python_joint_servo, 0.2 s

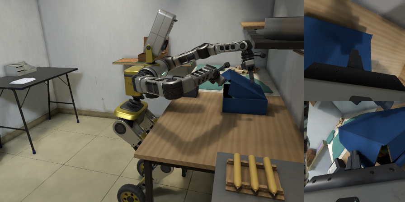R joints 98 43 -88 110 -69 30 19, 456 32 941, 24 88 -42, 75 -44 -49, 0. L joints 111 8 -104 40 115 -80 36, 631 63 930, 25 -22 -94, 4 -97 23, 0. Torso joints 216. Base. Camera 526 -1364 1307, -32 88 -34, 94 33 -4
right.servo_j([1.712, 0.743, -1.545, 1.920, -1.209, 0.524, 0.325])
right.gripper.move(0.000)
left.servo_j([1.942, 0.134, -1.810, 0.706, 2.002, -1.397, 0.628])
left.gripper.move(0.000)
torso.move(0.216)
base.move(0.000, 0.000, 0.000)

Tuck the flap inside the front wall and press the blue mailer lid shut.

right.servo_j([1.712, 0.742, -1.546, 1.919, -1.211, 0.524, 0.325])
left.servo_j([1.895, 0.112, -1.779, 0.628, 2.013, -1.361, 0.586])
